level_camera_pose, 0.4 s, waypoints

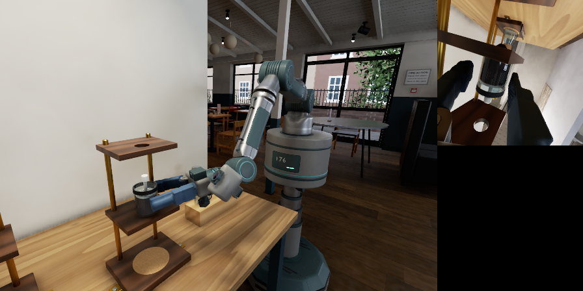R -146 253 436, -85 14 -51, 51 0 -86, 67. Camera 456, 0 25 97, 100 -1 0
R464563359415514449551500414067

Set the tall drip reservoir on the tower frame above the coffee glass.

R494565380407514465535501406074
